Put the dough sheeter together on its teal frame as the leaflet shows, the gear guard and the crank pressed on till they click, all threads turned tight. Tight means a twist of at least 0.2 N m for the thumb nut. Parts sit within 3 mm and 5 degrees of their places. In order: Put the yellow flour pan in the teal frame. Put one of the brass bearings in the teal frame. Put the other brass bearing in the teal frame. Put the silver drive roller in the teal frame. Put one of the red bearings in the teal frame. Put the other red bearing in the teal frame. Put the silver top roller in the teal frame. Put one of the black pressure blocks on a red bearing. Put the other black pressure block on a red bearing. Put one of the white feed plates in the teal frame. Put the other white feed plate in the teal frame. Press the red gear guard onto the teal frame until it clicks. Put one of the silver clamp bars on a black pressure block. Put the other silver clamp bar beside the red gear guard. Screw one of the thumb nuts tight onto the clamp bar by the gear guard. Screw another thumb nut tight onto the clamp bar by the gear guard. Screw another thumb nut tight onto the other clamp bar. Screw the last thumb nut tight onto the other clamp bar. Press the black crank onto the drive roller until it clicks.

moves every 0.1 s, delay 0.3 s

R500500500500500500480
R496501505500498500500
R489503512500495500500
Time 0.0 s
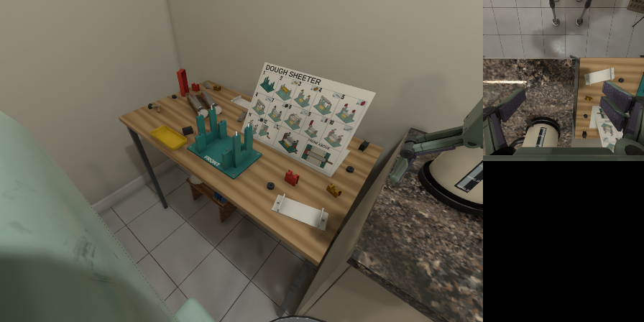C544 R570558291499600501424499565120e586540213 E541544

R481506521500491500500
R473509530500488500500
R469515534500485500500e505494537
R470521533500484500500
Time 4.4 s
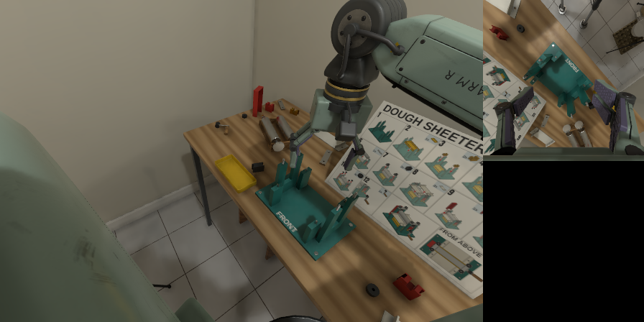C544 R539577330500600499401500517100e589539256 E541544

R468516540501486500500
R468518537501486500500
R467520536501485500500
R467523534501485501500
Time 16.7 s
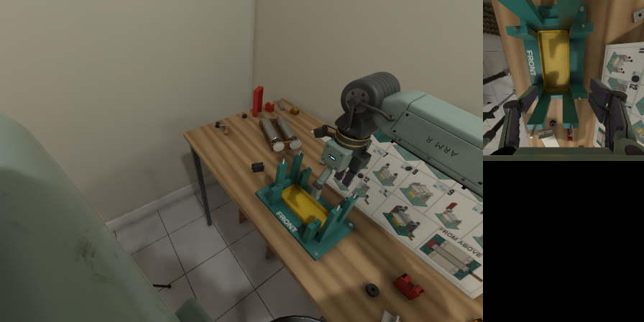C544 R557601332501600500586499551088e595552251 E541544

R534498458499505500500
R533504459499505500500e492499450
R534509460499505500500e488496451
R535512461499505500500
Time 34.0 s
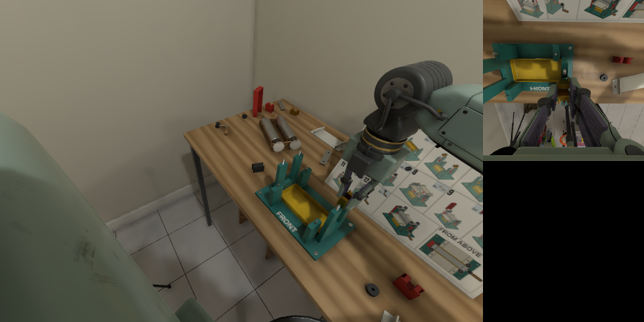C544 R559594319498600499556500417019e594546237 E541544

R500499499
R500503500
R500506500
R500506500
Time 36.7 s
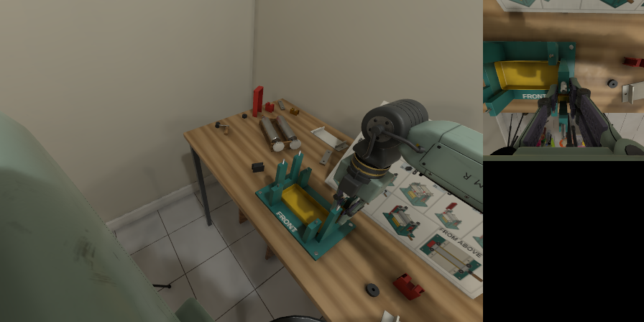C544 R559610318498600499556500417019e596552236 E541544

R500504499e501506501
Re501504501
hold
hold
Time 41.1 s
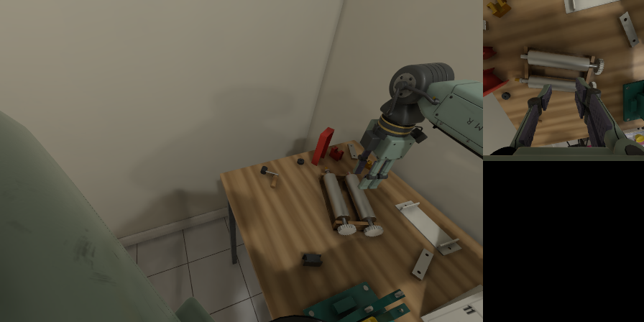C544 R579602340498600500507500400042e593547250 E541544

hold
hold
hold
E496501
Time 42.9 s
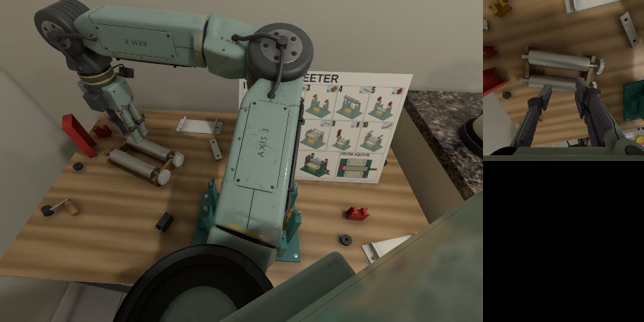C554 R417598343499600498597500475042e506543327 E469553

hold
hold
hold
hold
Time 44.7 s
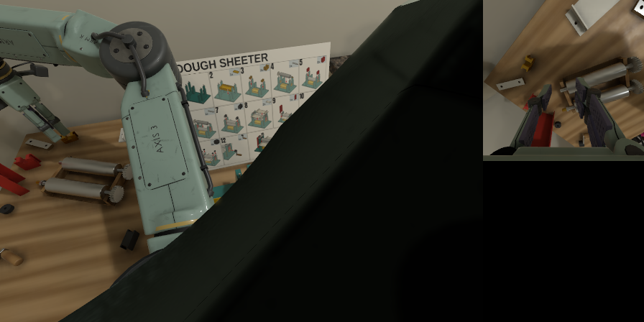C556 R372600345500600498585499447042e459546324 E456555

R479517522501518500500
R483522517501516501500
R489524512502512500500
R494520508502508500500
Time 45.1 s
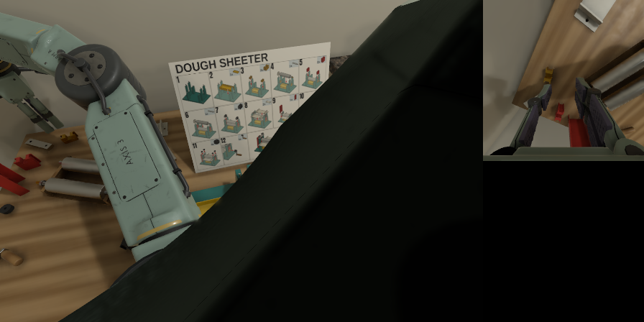C556 R361605357500600499566499425042e442552318 E456555

R496514504
R499508502
R499505500
hold
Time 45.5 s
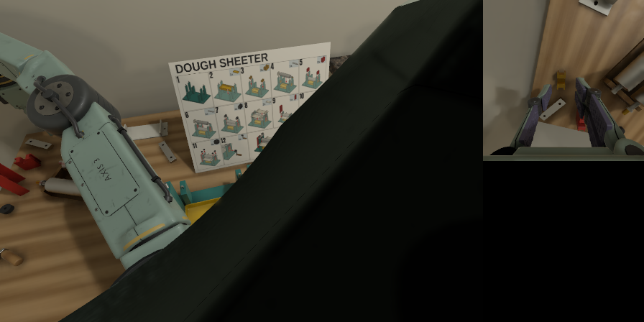C556 R356614362501600500550499414042e431560313 E456555

hold
R500500500500501500500
hold
R500500500
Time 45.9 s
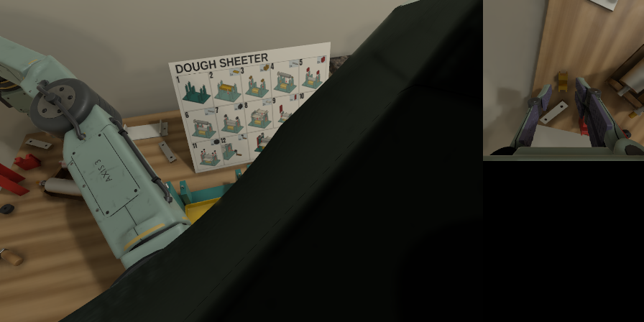C556 R356617363500600500550500413042e431561313 E456555

hold
hold
R500507500
R500515501
R500518501
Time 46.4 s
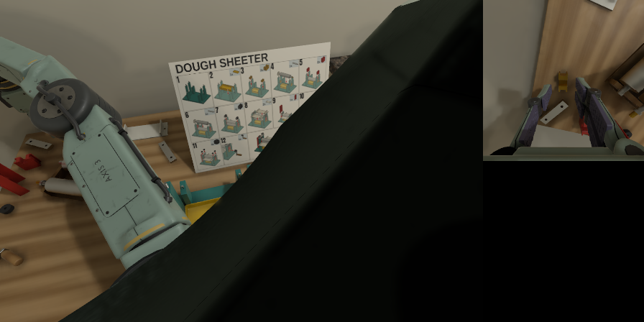C556 R356617363500600500549500413042e431561313 E456555

R501517501500501500500
R501513501
R500508501500500500468
R500505500
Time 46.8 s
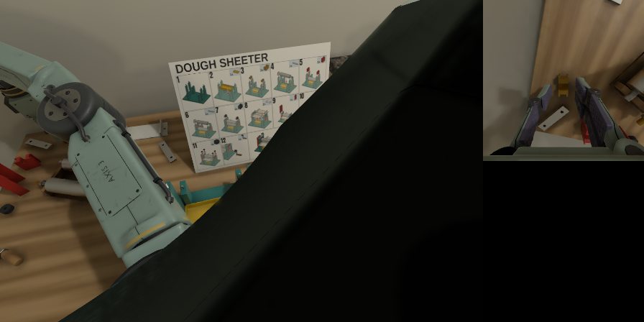C556 R356623363500600500549500413042e432563314 E456555

R500503499
hold
hold
hold
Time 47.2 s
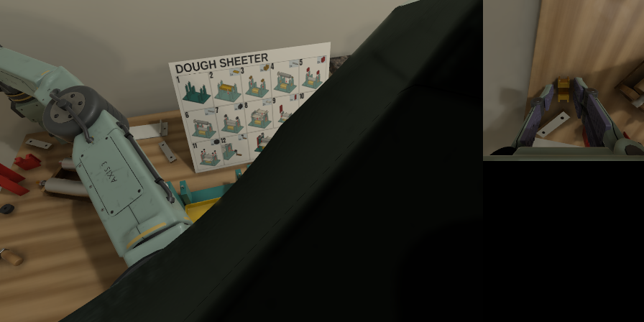C556 R356626363500600500549500413032e432565315 E456555

R501489499500499500500
R503477497500497500500
R511468491500491500500
R519466485500485500500
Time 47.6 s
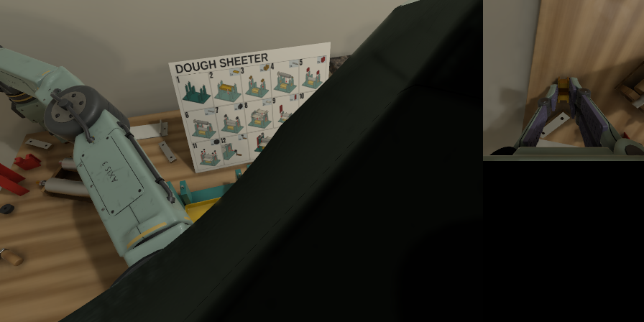C556 R356626363501600500549500413019e432565315 E456555

R525470480499482500500
R529475476499481500500
R530482474499481500500
R532485473499481499500
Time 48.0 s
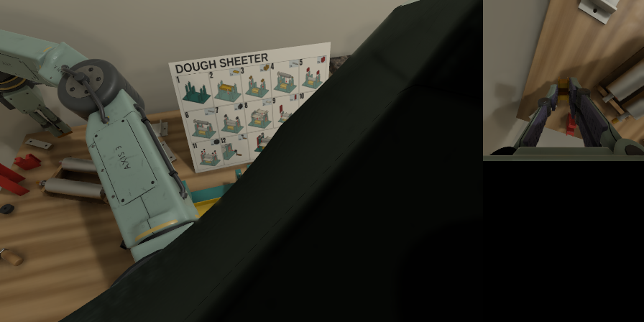C556 R362613358500600501562501422019e442556319 E456555

R532488472498481499500
R533489470498481499500
R533490471499481499500
R533491470499480499500
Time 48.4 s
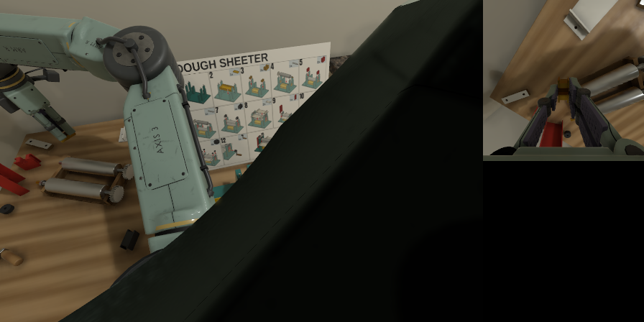C556 R375605347500600501582501443019e461547325 E456555

R532492470499481499500e532497502
R531493472499482499500
R524495478499486499500
R517497485499490499500
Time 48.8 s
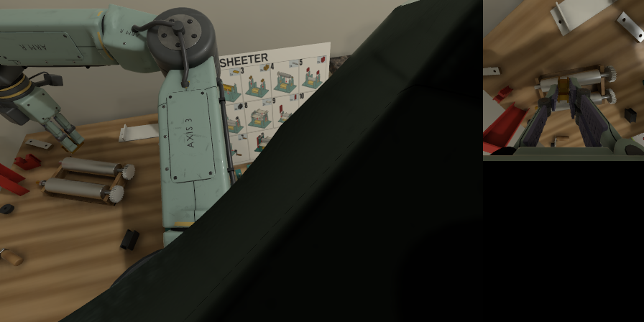C556 R389600334500600501595501469019e478542327 E456555

R509499492
hold
hold
hold
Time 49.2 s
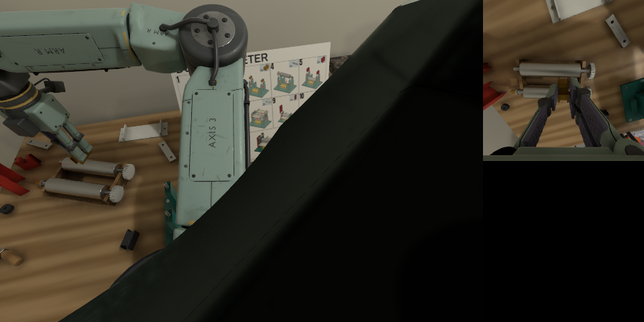C556 R399599325500600501599500488019e489541327 E456555

R500499500 B499500499
B491503492
B479508478
B465515463
B455519453
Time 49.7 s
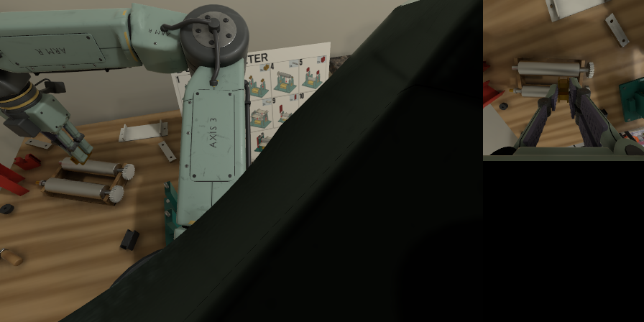C556 R399599325500600500599500488019e489541327 E456555

B450521449
B451521449
B458518455
B467514465
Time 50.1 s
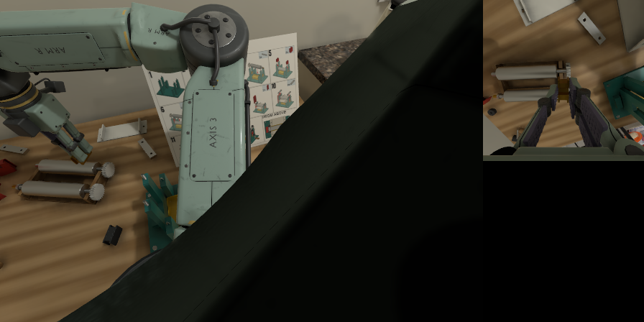C556 R399598325500600500599500488019e489541327 E456555

B481508480
hold
hold
hold
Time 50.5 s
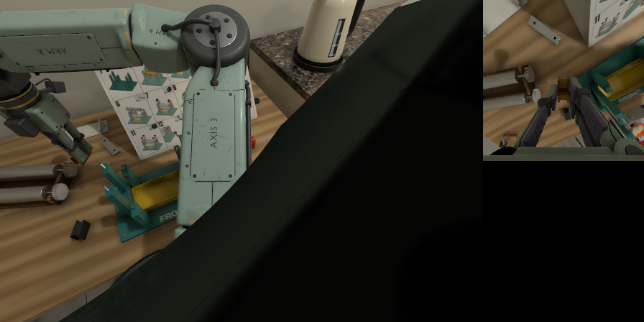C556 R399598325500600500599500488019e489542327 E456555

hold
hold
hold
hold
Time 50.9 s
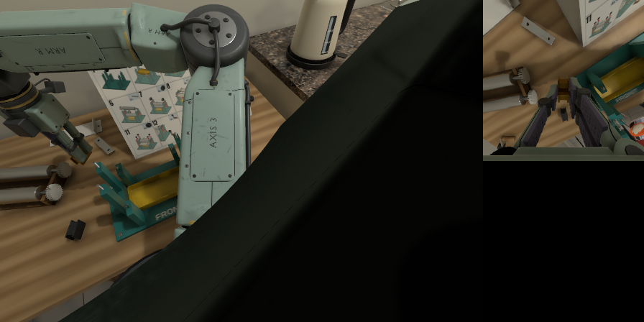C556 R399599325500600500599500488019e489541326 E456555

hold
E505500
E526498
E557496
E590494
E615492
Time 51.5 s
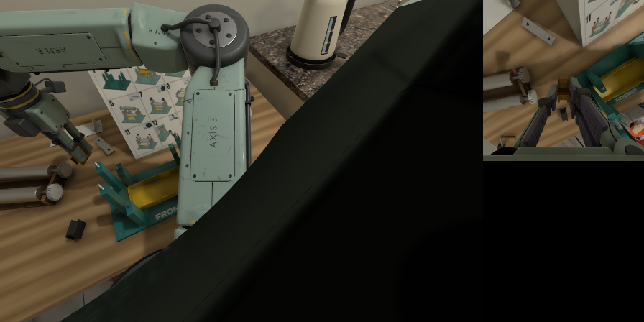C556 R399598325500600500599500487019e490541327 E456555

E623491
E616491
E591493
E556496
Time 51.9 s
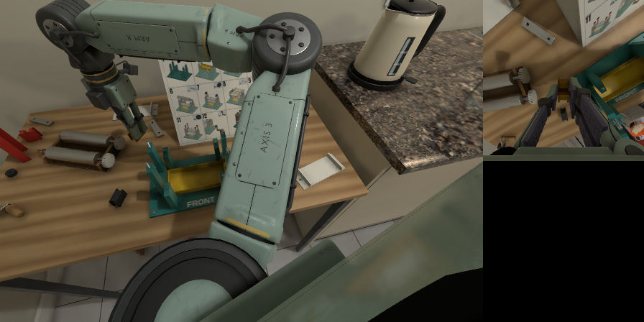C554 R435599351500600500590500456019e521542324 E475554

hold
hold
hold
hold
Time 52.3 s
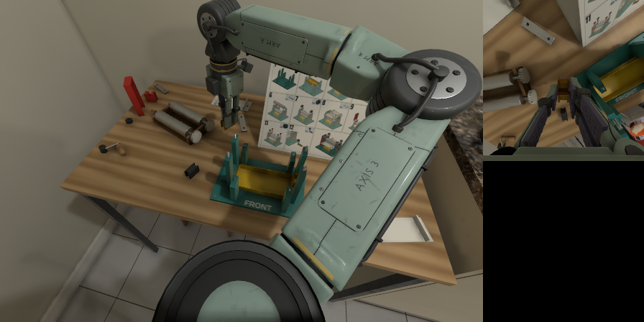C552 R492600366500600500563500423019e558543305 E500552

hold
hold
R501490498500498500500
R502480495500496500500
R502470488500491500500
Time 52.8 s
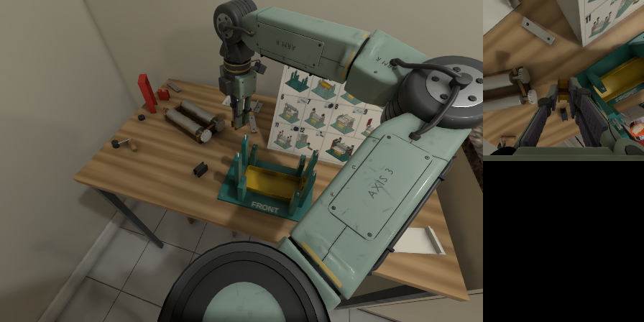C552 R497600366500600500561500421019e561543303 E502552

R499465481500486500500
R499465474499484500500
R499470469499483500500
R500478466499483500500
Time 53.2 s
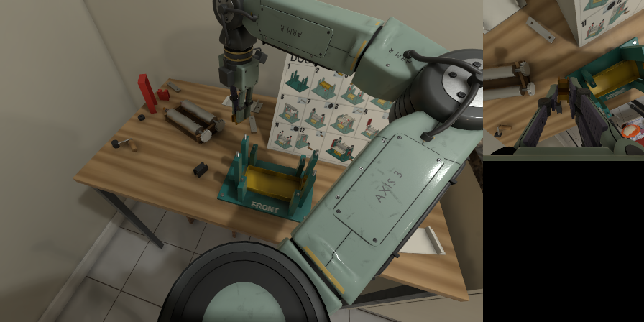C552 R497590362500600500569500427019e561540301 E502552

R501486465499483500500
R503498465499483500500
R504510468499484500500e516515488
R504518476499487500500
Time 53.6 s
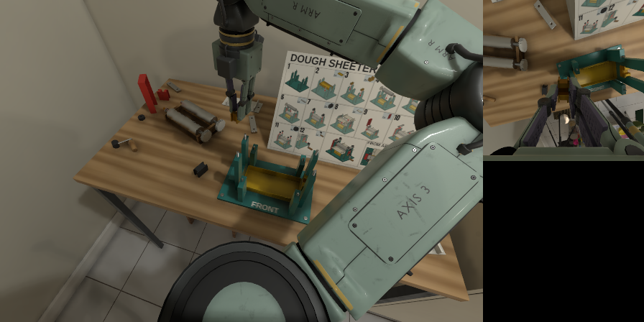C552 R497578349500600501585500447019e565535293 E502552

R503522485499491500500
R501518493499495500500
R500512497
R500506499
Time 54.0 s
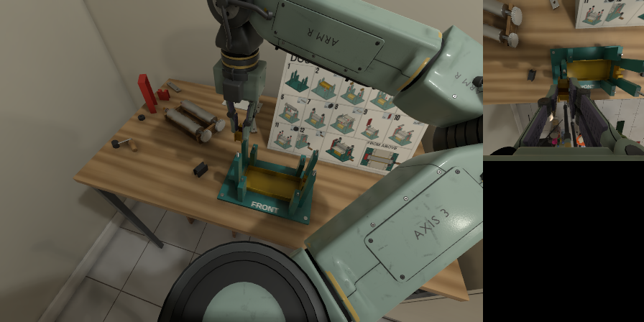C552 R498583336500600501594500467019e571540287 E502552

R500503499
hold
hold
hold
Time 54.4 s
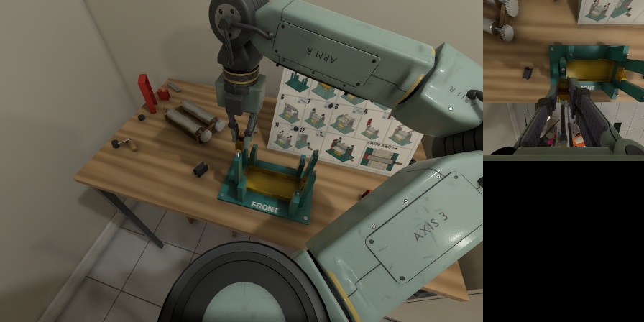C552 R499587335500600500595500470019e573543287 E502552

hold
hold
R500500500500499500500
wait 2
R500501501
R500504501499499500500
R500508501
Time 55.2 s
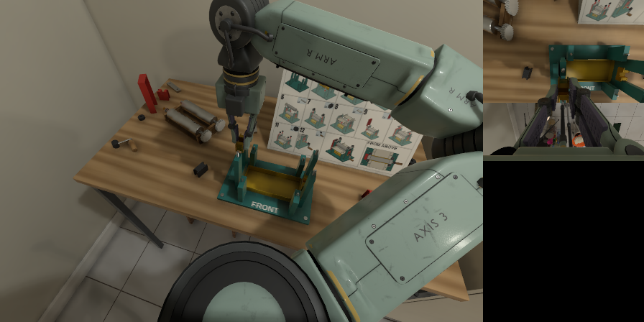C552 R499588335500600500595500470019e573544287 E502552

R500510500
R500509500
hold
hold
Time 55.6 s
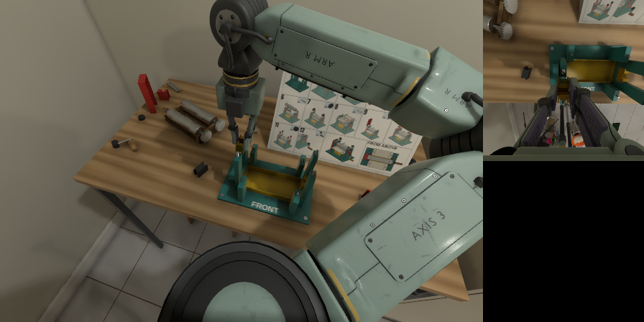C552 R499589335500600499596500471019e573545288 E502552

hold
R499503499
R499501499
R499500499
